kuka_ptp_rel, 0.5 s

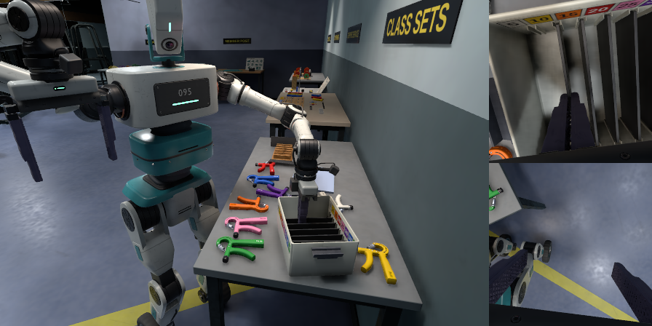R joints 15 117 11 121 -54 97 -147, 290 -369 386, 0 0 -100, 0 -100 0, 128. L joints 63 33 -76 86 -112 88 -84, 497 178 59, 0 0 -100, 72 -70 0, 3. Torso joints 389. Base. Camera 889 -494 606, -64 65 -40, 72 70 -1

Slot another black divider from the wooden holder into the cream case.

R: PTP_REL {A1 0.24, A2 -0.07, A3 -0.10, A4 0.13, A5 0.00, A6 0.07, A7 0.08}
L: PTP_REL {A1 -0.10, A2 0.15, A3 0.00, A4 0.10, A5 -0.07, A6 -0.11, A7 -0.03}
L: GRIP(14.8)
